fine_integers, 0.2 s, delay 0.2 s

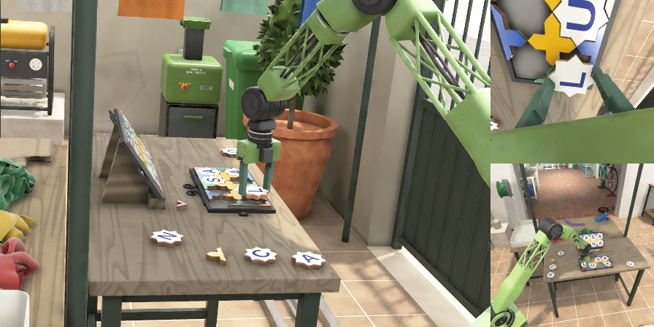R 893 -107 46, 0 0 -100, -31 -95 0, 68. Base. Camera -202 1450 699, 56 -77 -29, -79 -61 9
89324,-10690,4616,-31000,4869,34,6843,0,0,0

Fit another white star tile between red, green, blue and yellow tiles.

89655,-10995,4548,-31021,4734,34,5580,-8,6,1
